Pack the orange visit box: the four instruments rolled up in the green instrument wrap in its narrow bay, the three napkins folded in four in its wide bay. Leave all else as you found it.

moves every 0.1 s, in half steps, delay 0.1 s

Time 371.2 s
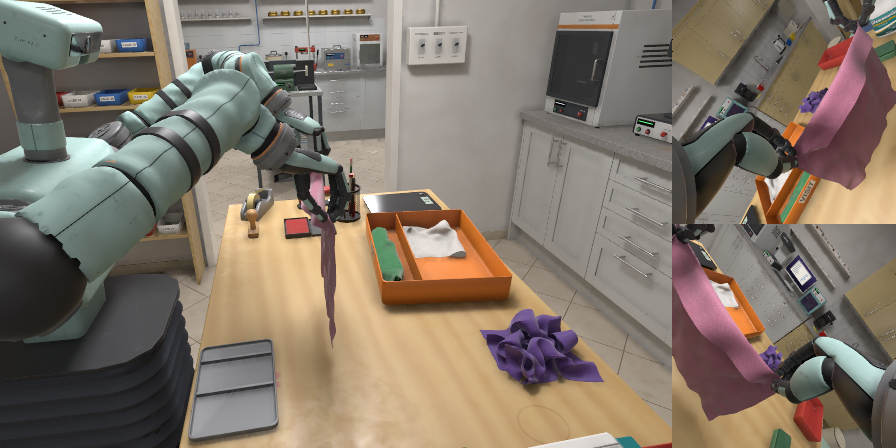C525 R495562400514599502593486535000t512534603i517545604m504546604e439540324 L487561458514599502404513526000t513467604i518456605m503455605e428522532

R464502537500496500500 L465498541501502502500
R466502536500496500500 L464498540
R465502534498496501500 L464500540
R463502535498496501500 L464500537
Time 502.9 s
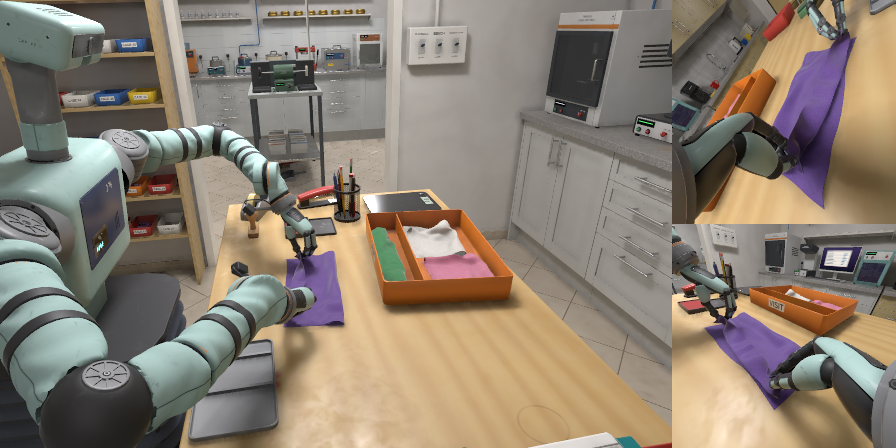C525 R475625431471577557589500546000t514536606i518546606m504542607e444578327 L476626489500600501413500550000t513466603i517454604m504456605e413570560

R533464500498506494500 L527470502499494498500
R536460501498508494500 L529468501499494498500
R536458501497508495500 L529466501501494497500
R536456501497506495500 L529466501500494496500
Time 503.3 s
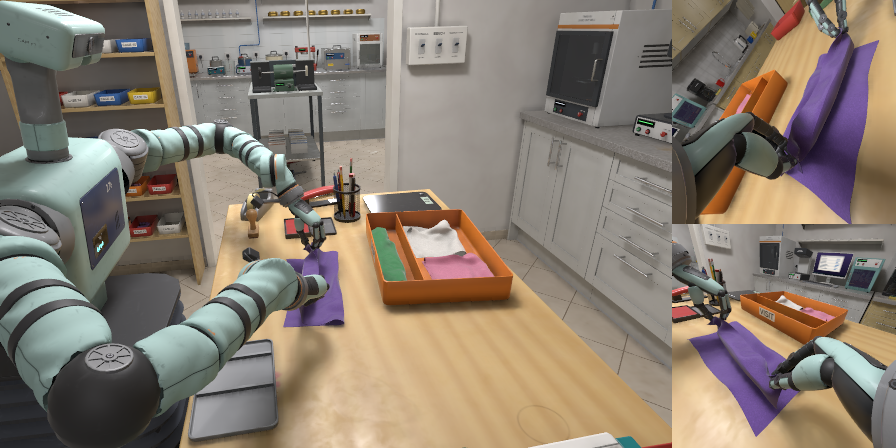C525 R482618432475579557590498543000t514536606i518546606m504542607e446574328 L482620489501600500412501547000t513466603i517454604m504456605e416568559

R534452502497506495500 L529464501500494496500
R533450503497506495500 L527462502501496494500
R533448503500504496500 L524460501501496494500
R533450503500504496500 L524464501501496494500
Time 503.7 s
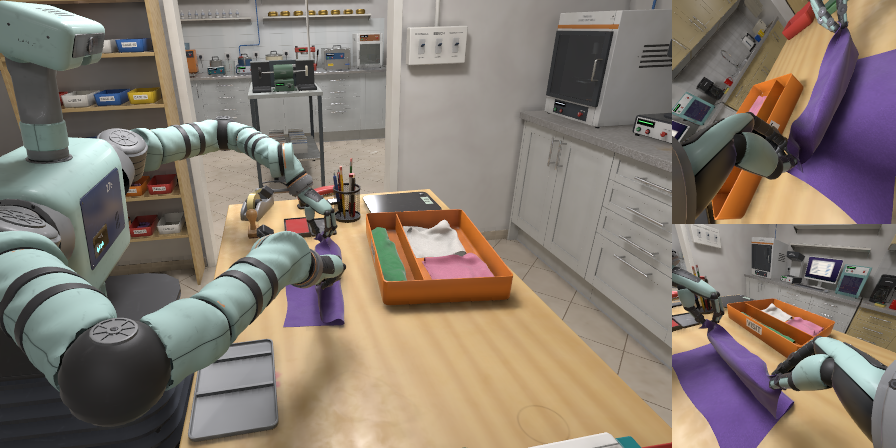C525 R491609432481581556592496538000t514536606i518546606m504542607e448568330 L488613489504600500410503543000t513466603i517454604m504456605e419565557

R533458503498506494500 L527470502500498493500
R538476504 L533482503500498493500
R541494505500504496500 L534496502500496496500
R535504503 L530506502500496496500
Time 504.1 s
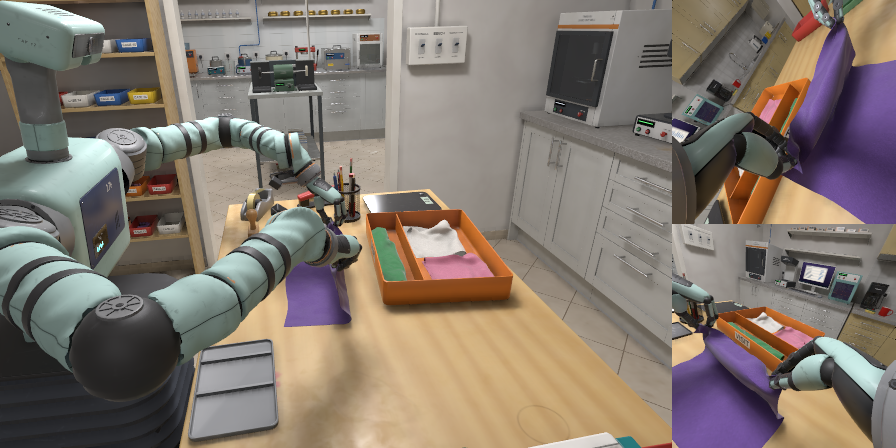C525 R498601433485582556593493536000t514536606i518546606m504542607e451564333 L494607490507600500409507542000t513466603i517454604m504456605e421564555

R525508503501504497500 L523508502
R512504500 L511504502
hold
R497498499
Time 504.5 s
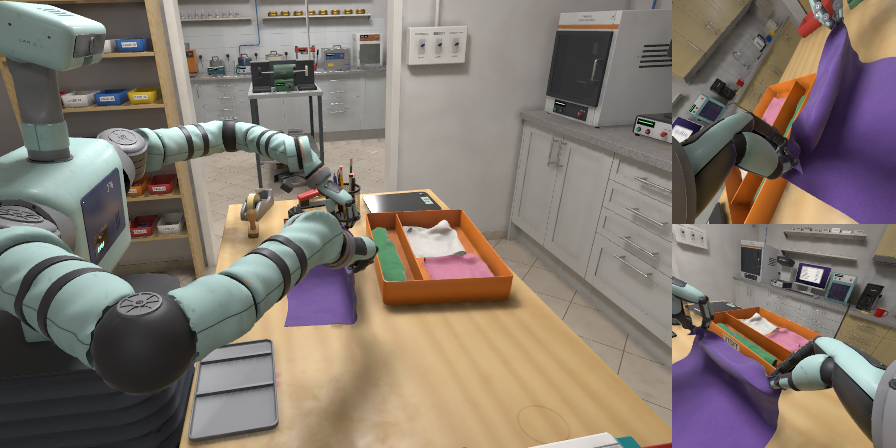C525 R506603433487582556594492534000t514535606i518546606m504542607e453566336 L501609490509600500409508540000t513466603i517454604m504456605e424566553

hold
L499498498
hold
hold
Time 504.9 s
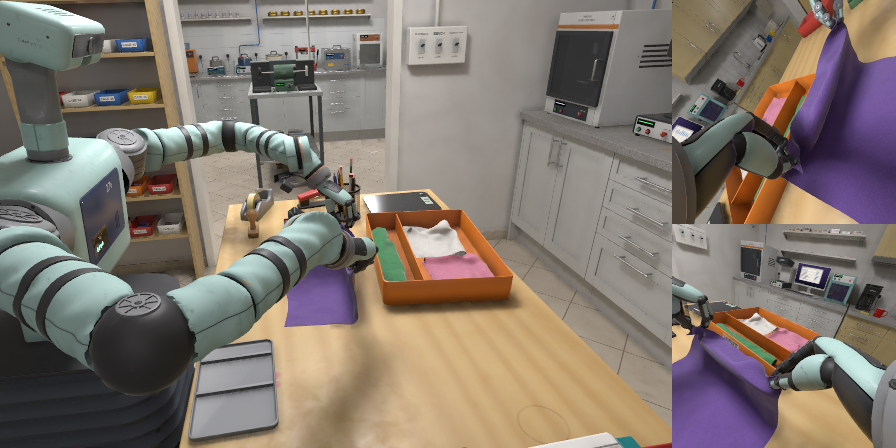C525 R505603433488582556594491533000t514535606i518546606m504542607e453566336 L501609490510600500409509540000t513466603i517454604m504456605e424566553

hold
hold
hold
hold
hold
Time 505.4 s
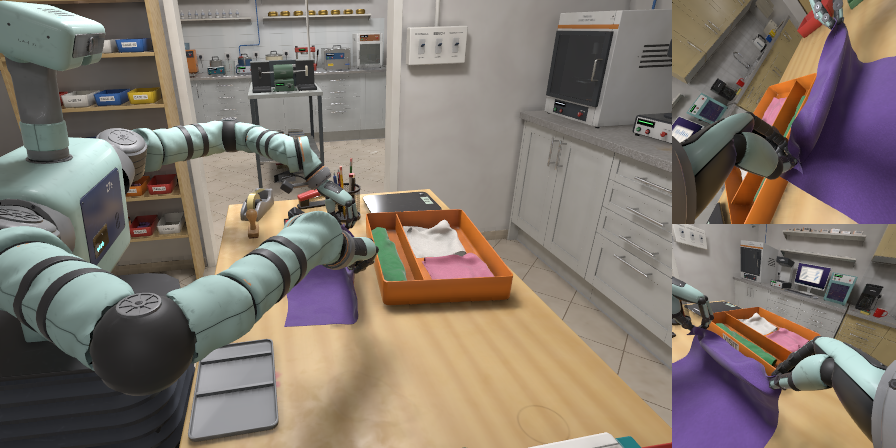C525 R505603433488582556594491533000t514535606i518546606m504542607e453566336 L501609490510600500409509540000t513466603i517454604m504456605e424566553

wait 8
R490502499500498500500 L490500499
R480508499 L483504499499500503500
R472514497502498499500 L478510500499502503500
R467520497503496501500 L473514498499502503500
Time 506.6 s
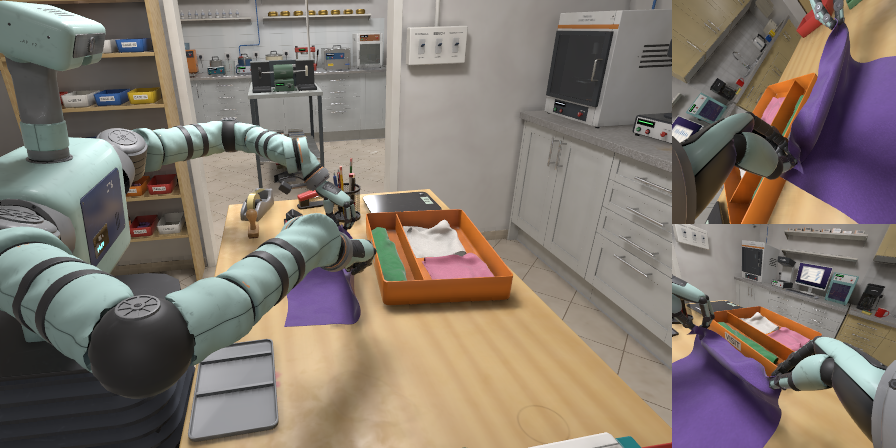C525 R504604433487582556594491534000t514535606i518546606m504542607e452567335 L499610490509600500408508539000t513466603i517454604m504456605e423566554

R465522497 L470516498499502503500
R465522497501496502500 L470518498499504503500
R466524498501494502500 L471518499499504503500
R466524498 L474518500500502504500e493500507
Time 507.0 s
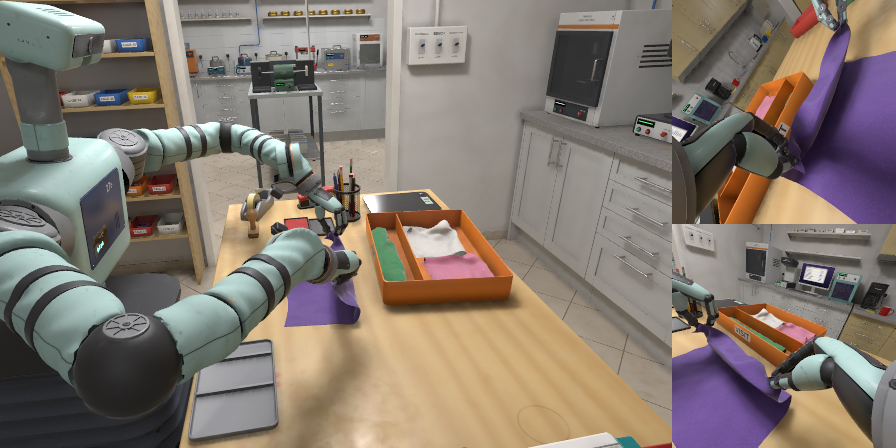C525 R497609433485581557593491536000t514536606i518546606m504542607e450570332 L494614490507600500409507541000t513466603i517454604m504456605e420567556

R466524498502496499500 L475518497500502504500
R467526497503494498500 L475518497500504504500
R467528497503494498500 L476518499500506504500
R467528500503494498500 L476518499500506504500
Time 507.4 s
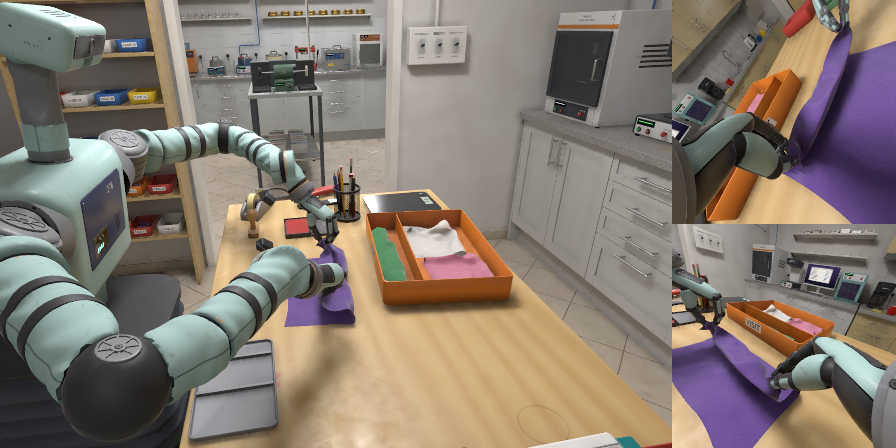C525 R491614432484580557592491539000t514536606i518546606m504542607e447574330 L489618490505600500410504543000t513466603i517454604m504456605e418568557

R467526500503494498500 L476518499500506504500
R466526498503496498500 L476518499499506503500
R467528497503498498500 L477518498499504503500
R468526499505498497500 L477518498501504502500
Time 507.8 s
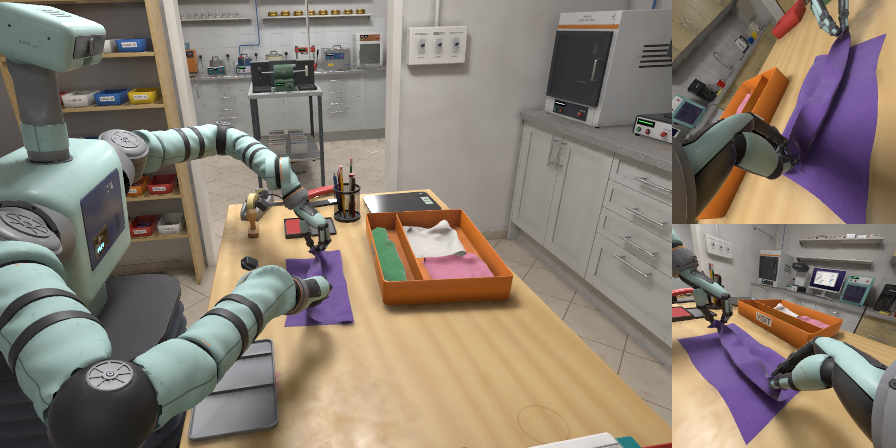C525 R483622432483579559590487543000t514536606i518546606m504542607e444580327 L483623489502600500412502548000t513466603i517454604m504456605e416570559

R475520497 L480514499501504502500
R479514497502500499500 L485510498501504502500
R487506499
hold
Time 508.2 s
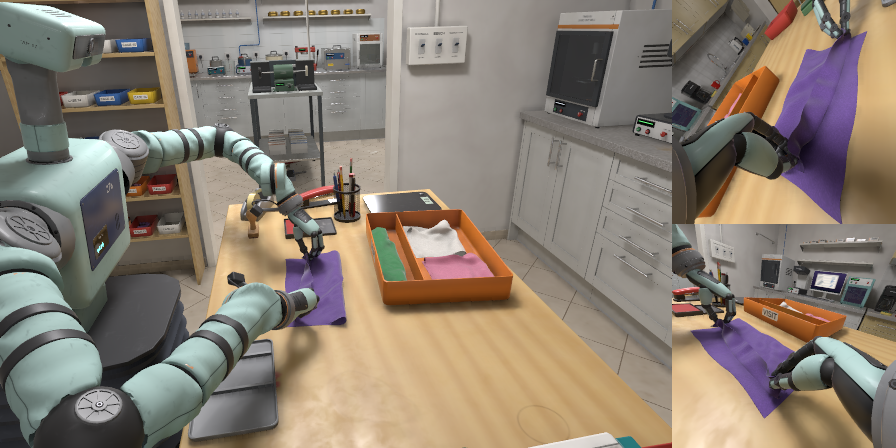C525 R477627431484578561589485543000t514536606i518546606m504542607e440586326 L479627489500600500414500550000t513466603i517454604m504456605e415571559

hold
hold
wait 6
R498496501501500497500
hold
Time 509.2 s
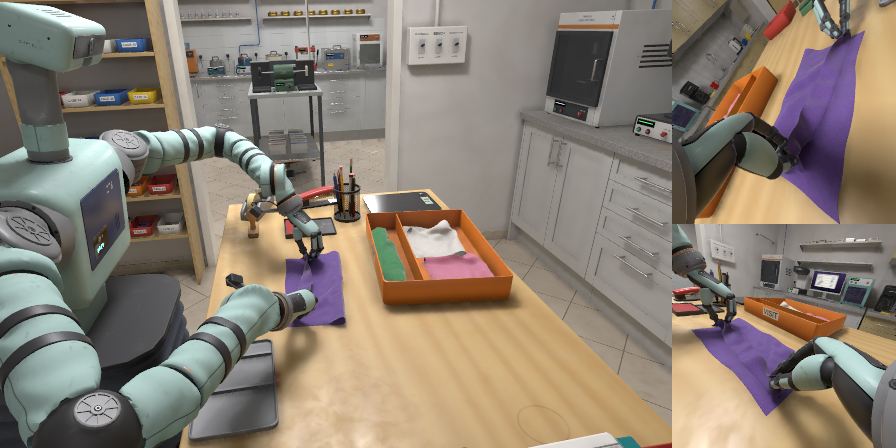C525 R477627432484578561589485543000t514536606i518546606m504542607e440586325 L479627489500600500414500550000t513466603i517454604m504456605e415571559

R497498499500500500500
hold
hold
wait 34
R493500500 L496500500
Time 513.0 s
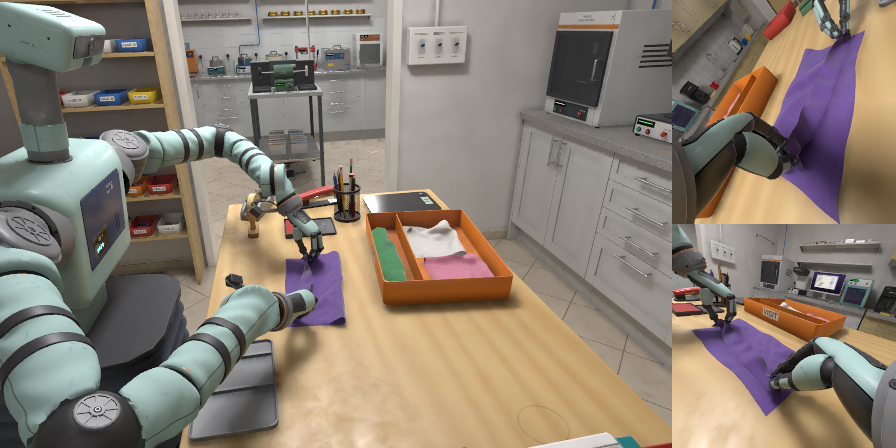C525 R477627432484578561589484543000t514535606i518546606m504542607e440586325 L479627489500600500414500550000t513466603i517454604m504456605e415571559

R487502499501500497500 L493504500
R485504498 L492506498
R485504498 L492504498
R490502499502500499500 L494502499
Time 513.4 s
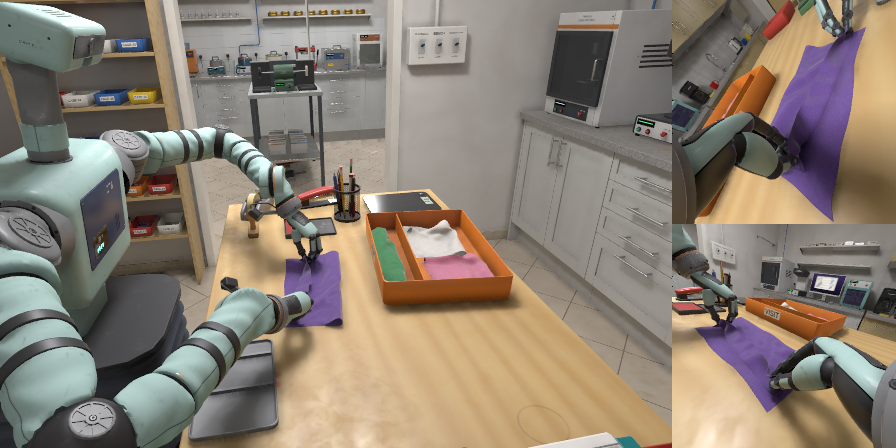C525 R475628431485578561589483543000t514536606i518546606m504542607e438588325 L478629489500600500414500550000t513466603i517454604m504456605e415572560

hold
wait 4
Rt500517494
Rt499512496i499492497m499496497 Lt500496498i500503499m500500499
Rt499498499i500503499m499507499 Lt500504500i500496500m500493500
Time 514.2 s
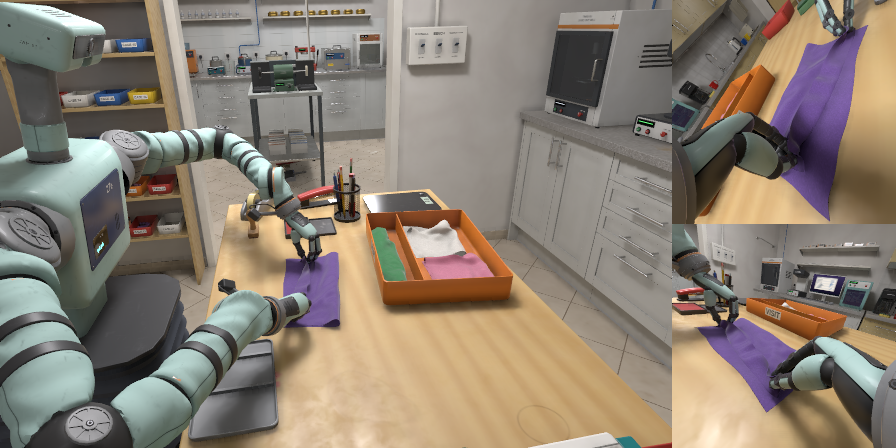C525 R474629431486577562589483543000t514536606i518546606m504542607e437589324 L478629489500600500414500550000t513466603i517454604m504456605e414572560

Rt499486499i500513500m499516499 Lt500512502i501489501m500487501
Rt499482499i500514499m500518499 Lt499514502i501488501m500487501
Rt499484499m500513499
Rt499492499
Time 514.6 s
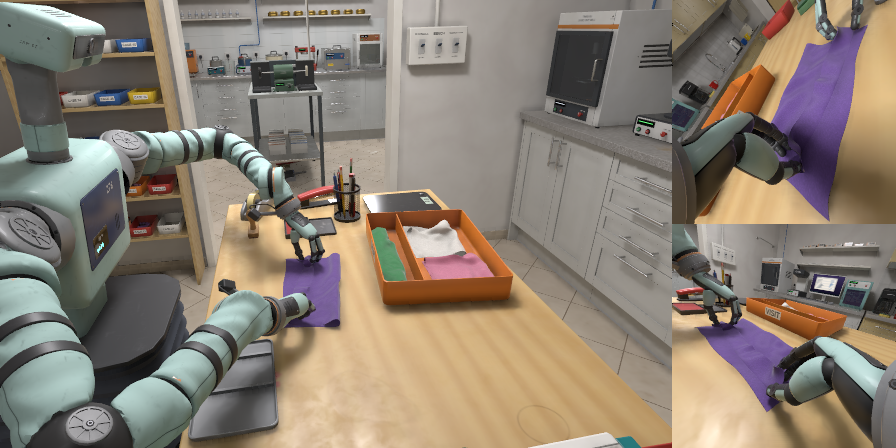C525 R474629431486577562589483543017t513526605i518556606m503555606e437589324 L478629489500600500414500550017t513475604i518445605m504445605e414572560

Ri500501500 Lt500502500
Rt500499500
hold
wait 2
R496488498497502499500 L497488499
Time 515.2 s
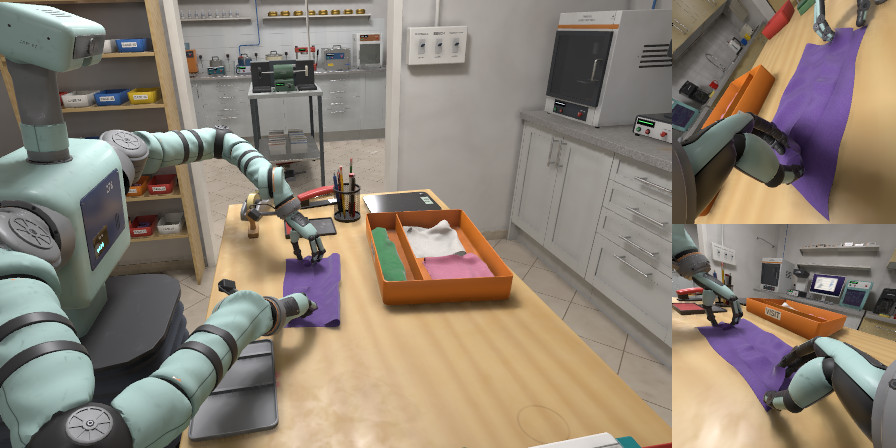C525 R474629431486577562589483543030t513518604i518560605m503561605e437589324 L478629489500600500414500550025t512480604i518442605m504441605e414572560

R495480496496504500500 L497480499
R494474494492506503500 L500472500
R497470495488510503500 L502468499500502500500
R499468498487514501500 L503470498500506500500
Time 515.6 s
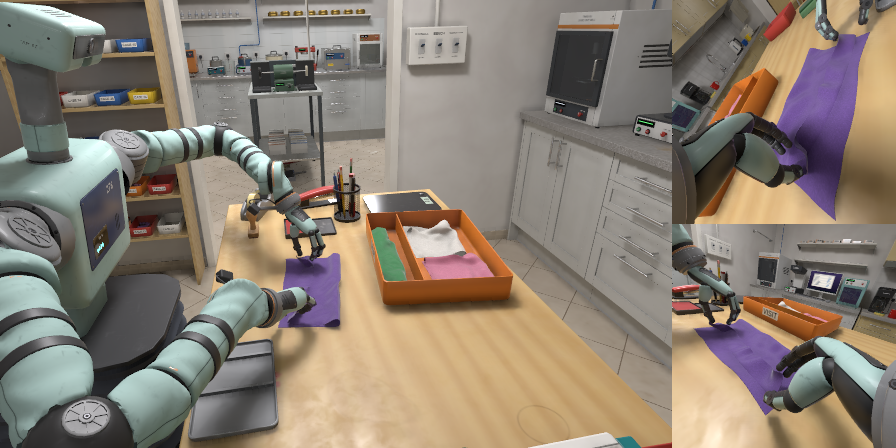C525 R474625430487580558591486540030t513518604i518560605m503561605e438587324 L478625489500600500414500551025t512480604i518442605m504441605e414570560

R500472500485516502500 L505474497500508500500
R501478502487514501500 L505480497500508500500
R501486502491508501500 L503486498500506500500
R500492500494504502500 L502492499
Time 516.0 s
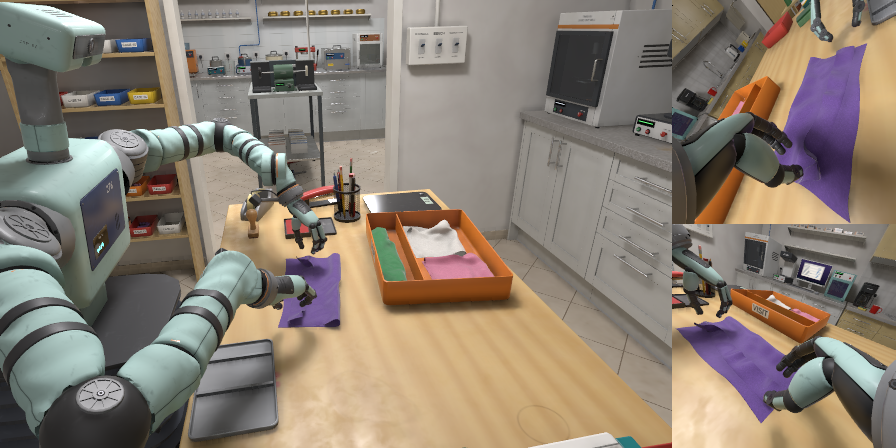C525 R475620430491585552594490532030t513518604i518560605m503561605e442583326 L479621488500600500416500555025t512480604i518442605m504441605e415567560

L499496498
hold
hold
R498498504494502499500t500497500i500503500m500502500 Lt500503500i500497500m500497500
R497498507488502500500t500492500i500509500m500508500 L497498499500498500500t500509500i500491500m500492500
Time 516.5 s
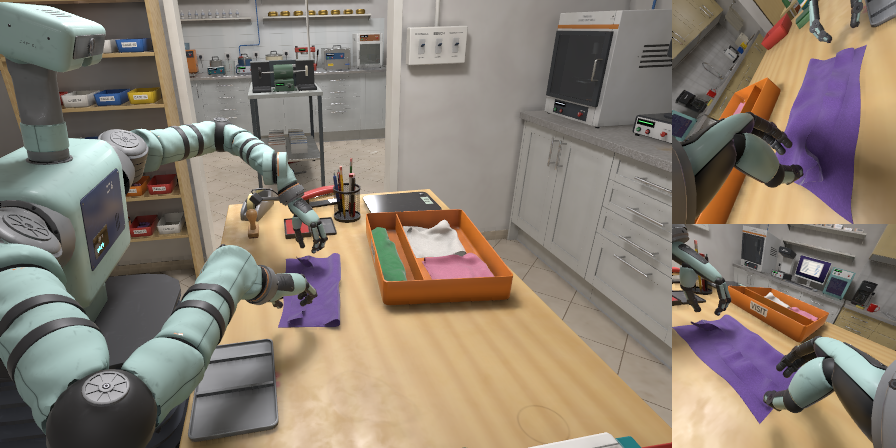C525 R475620430492586550595492530030t513518604i518560605m503561605e443582327 L480620488500600500417500556025t512480604i518442605m504441605e416567559

R498498511482504502500t500489500i500512500m500511500 L496500500501496502500t500514500i500486500m500487500
R497502514475506502500 L496502500502496503500t500516500i500485500m500485500
R498504515472506501500 L496502500502496503500
R500506514473506503500 L494504499502494503500
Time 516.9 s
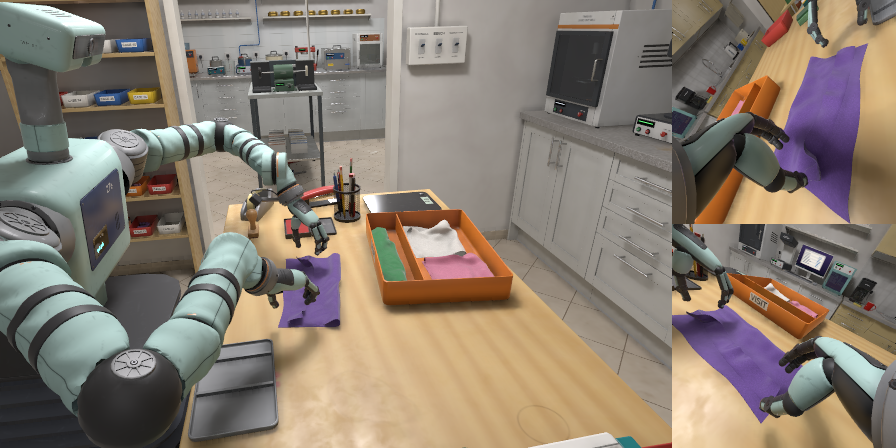C525 R475620432492592538596496528050t512508604i518571606m503571605e449579334 L479621488499600501416498554051t512492605i518428605m504429605e416567559

R499508513475506502500 L493506497502494503500
R499510513475506502500 L493510497502496503500
R499516510478506502500 L493518497
R499522510482504502500 L493524497501500502500
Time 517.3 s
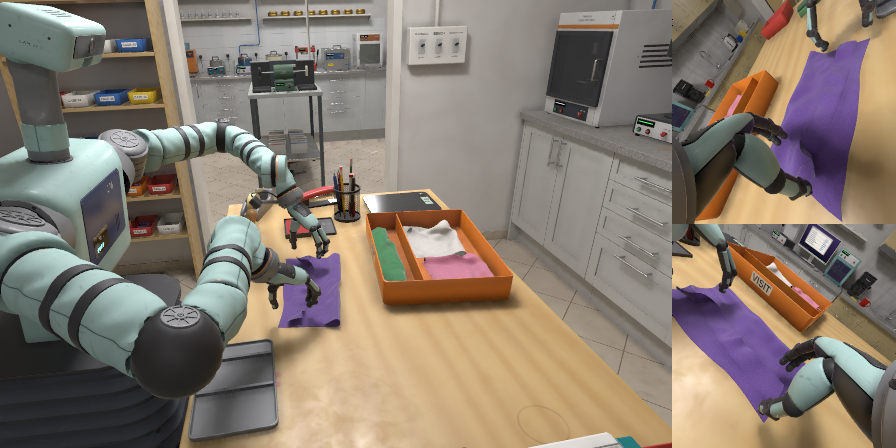C525 R475623434492597523597502524053t513507604i518573605m503572605e457575345 L479622488496600502414495551062t512498604i518423605m504423605e417568558

R500522507487502501500e515490535 L493524497501500502500
R500518504490502499500e512486526 L494520499
L496510498
R497500499
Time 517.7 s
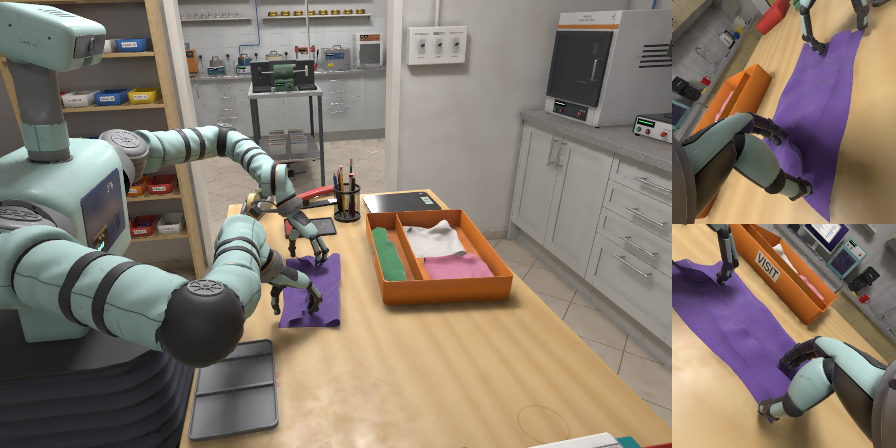C525 R475629436492599510598506521053t513507604i518573605m503572605e461572352 L478628488495600503414494551063t512499604i518423605m504423605e417571558

R497498499500500500500
hold
hold
R493496500 L493498497
R489496502 L488498493
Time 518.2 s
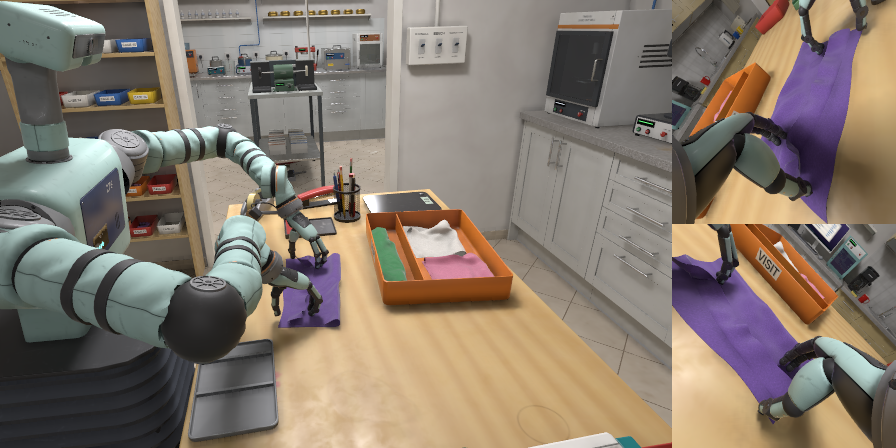C525 R475629436492599509598506521053t513507604i518573605m503572605e461572353 L478629488495600503414494551063t512499604i518423605m504423605e417571558

R484498505e505488511 L484496489
R481498507500502500500e508480516 L480496487500502500500
R480496506e508482516 L480496487
R480496506e507484515 L479498485500502500500
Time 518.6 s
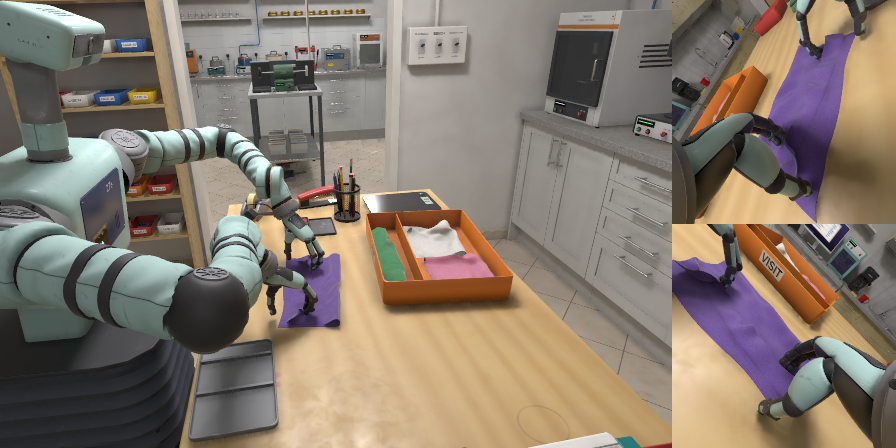C525 R473629437492599509598506520053t513507604i518573605m503572605e462570355 L475629486495600503414494551063t512499604i518423605m504423605e417571558

R480496506e505484516 L479498485
R480498506e505484518 L479496485501502502500
R478498507500502500500e506486520 L479496485500502500500
R481498507e506488520 L480498487500502500500
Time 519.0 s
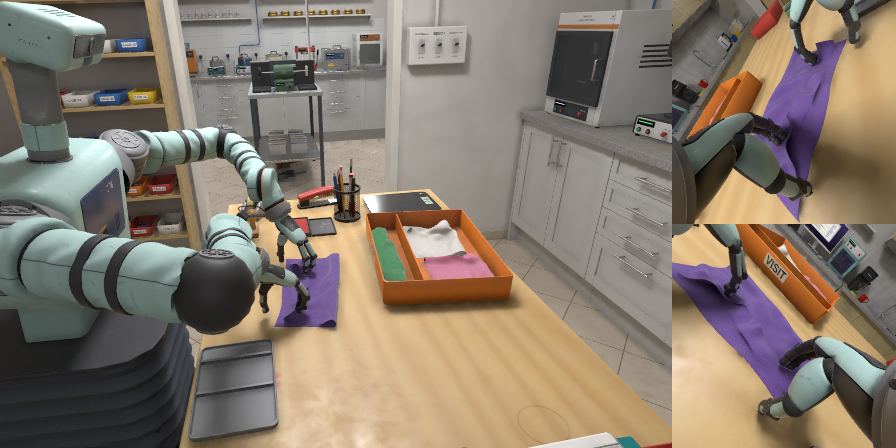C525 R469629439492599509598506520053t513507604i518573605m503572605e463566359 L470629483494600504415493552063t512499604i518423605m504423605e417572558

R484496505e504490514 L484498489500502500500
R488496503e502492511 L487498491
L492496495
L496496498
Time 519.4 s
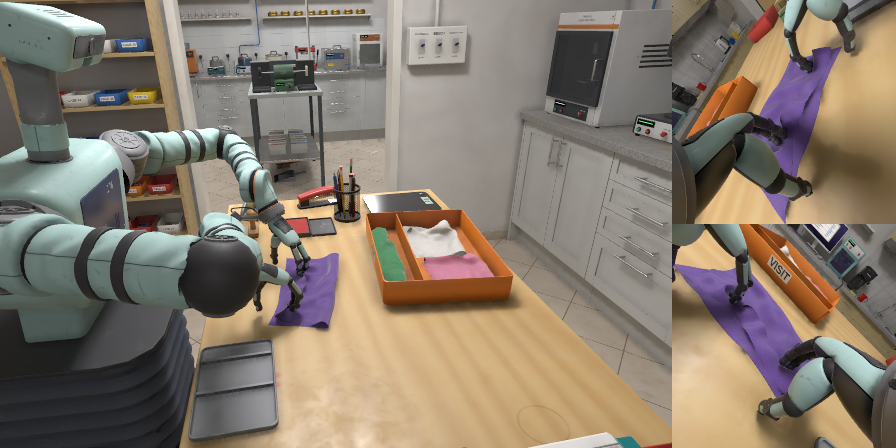C525 R465629440492599509598506519053t513507604i518573605m503572605e464563362 L467629481495600504416494553063t512499604i518423605m504423605e417572558

hold
hold
hold
R497502499 L497502499
R500508500e502496506 L497504499
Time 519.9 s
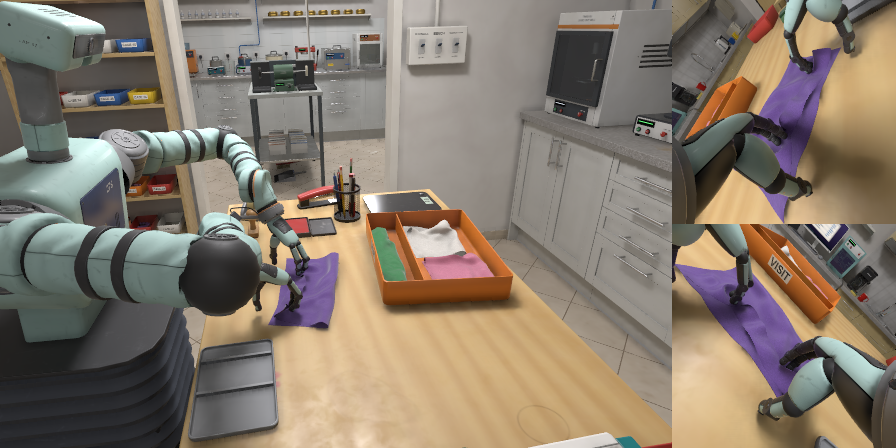C525 R465629440492599509598506519053t513507604i518573605m503572605e464563362 L467629481495600504416494553063t512499604i518423605m504423605e417572558

Re500496504 L497502499
R499500498
Li499500500
Rm500502500
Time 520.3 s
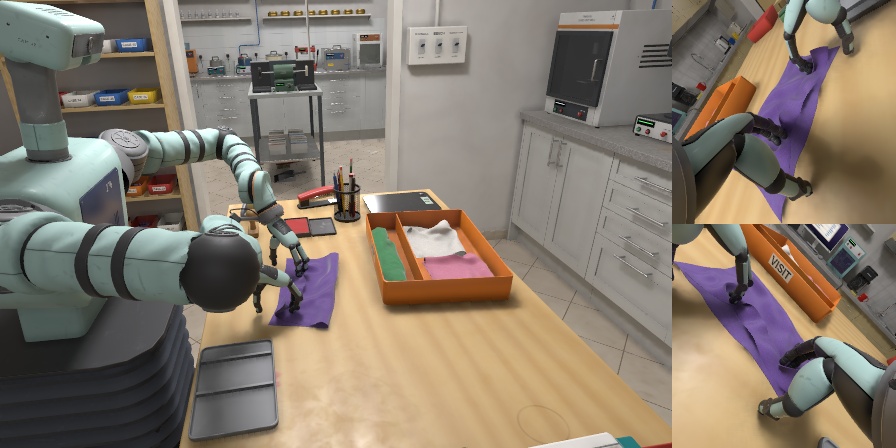C525 R465630440492599509598506519053t513507604i518573605m503572605e464563363 L467630481495600503416494553063t512499604i518423605m504423605e417573558

hold
L496498500
Ri499499500m500502501 L490498504
L487498506
L485498510
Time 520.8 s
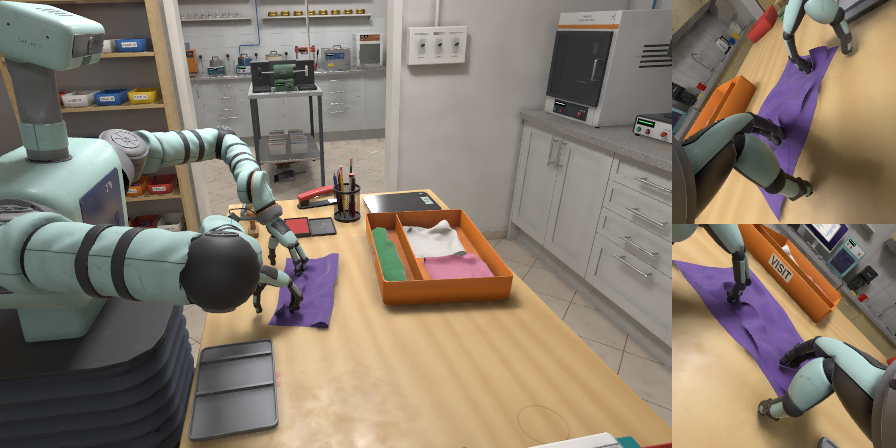C525 R465630440492599509598506519053t513506604i518573605m503572605e464563363 L466630481495600503416494553063t512499604i517423605m504423605e416573558

Rm500503501 L485500510
L485500510
L483498511i501500500
Ri501500500 L483498511
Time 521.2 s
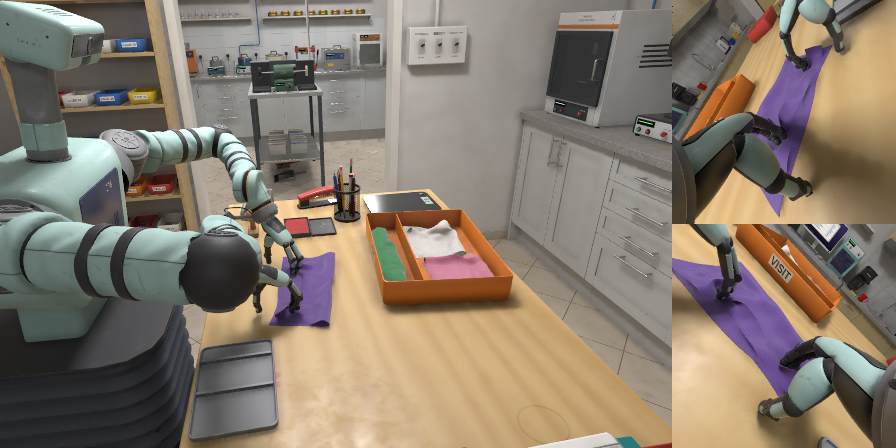C525 R465630440492599509598506519053t513506604i517572605m504572605e464563363 L462630484495600503416494553063t512499604i517423605m504422605e413572560

L485500510
L485500510
L487500509501500502500
Rm500503500 L490500506
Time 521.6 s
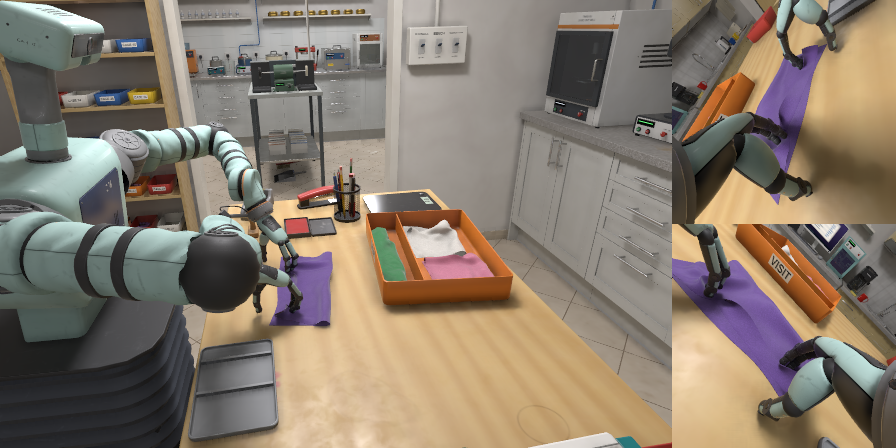C525 R465630440492599509598506519054t513506604i518573605m504572605e464563363 L459630486495600503416494553064t512499604i518423605m504421605e410571562

Lm499503500
Li499501501m499504501
hold
hold
Rm499502501 L498500501m499504500
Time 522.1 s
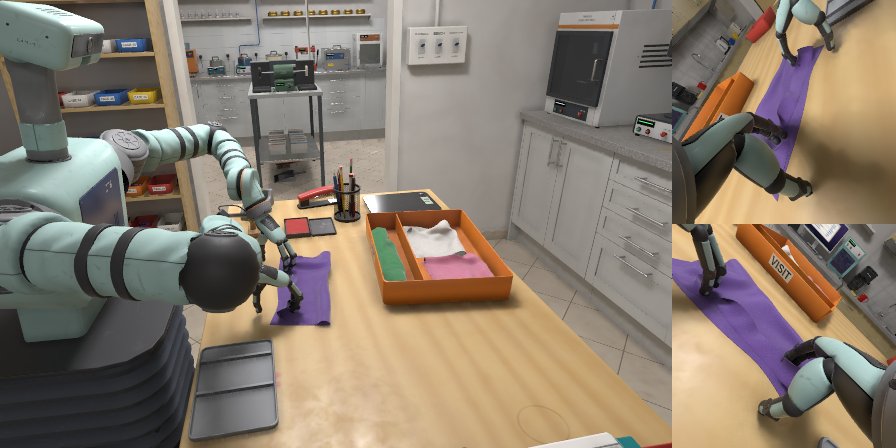C525 R465630440492599509598506519054t513506604i518573605m504573605e464563363 L459630486495600503416494554064t512499604i518423606m503421605e409570563

Li500501499m500505500
R500498500 L498494501
R502496499498500501500m499502501 L498486501
R501492497 L497480499i500499500m500501500
R501492497497500499500 L498478501m500498500
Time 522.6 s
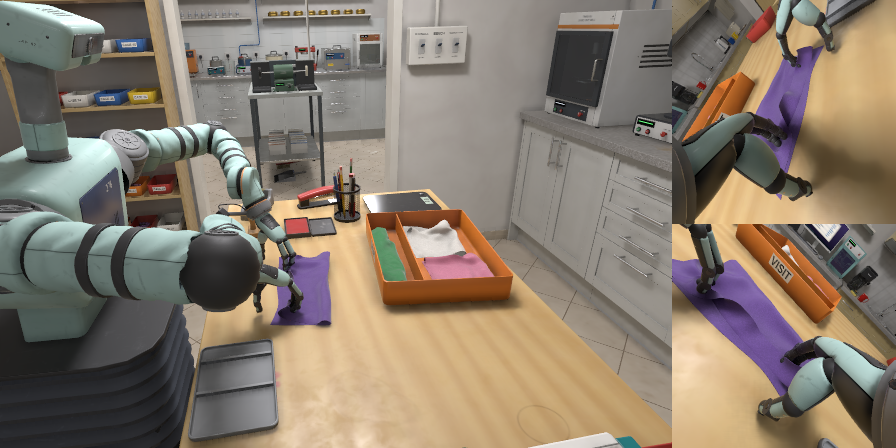C525 R466630440492599509598506519054t513506604i518573605m503573605e465562363 L459629487495600503416494553061t512499604i518424605m503425605e409569563

R500492496m500499500 L496484509m500497500
R498494494497500499500m500498499 L496492519
R497496492496500498500 L494496528
R499498491 L493496533
